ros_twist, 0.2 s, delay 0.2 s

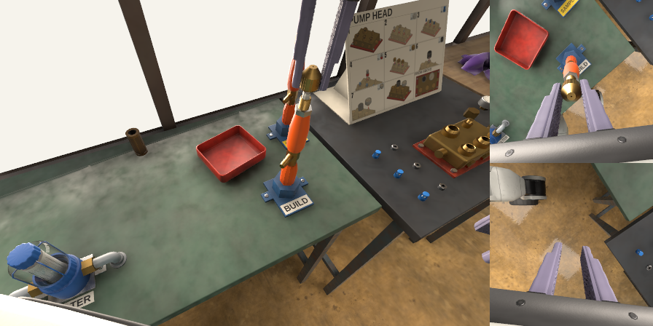R 320 -257 219, 0 0 -100, 99 -14 0, 30. L 492 -13 305, 0 0 -100, 3 -100 0, 29. Base. Head 12 50. Camera 145 16 503, 63 13 -77, 21 -98 0

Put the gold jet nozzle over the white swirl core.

right_twist: {linear: {x: 0.000, y: 0.000, z: 0.000}, angular: {x: 0.00, y: 0.00, z: 0.00}}
right_gripper: {position: 0.030}
left_twist: {linear: {x: 0.004, y: 0.000, z: -0.017}, angular: {x: 0.00, y: 0.00, z: 0.00}}
left_gripper: {position: 0.000}
cmd_vel: {linear: {x: 0.000, y: 0.000}, angular: {z: 0.00}}
head: {pan: 0.00, tilt: 0.00}
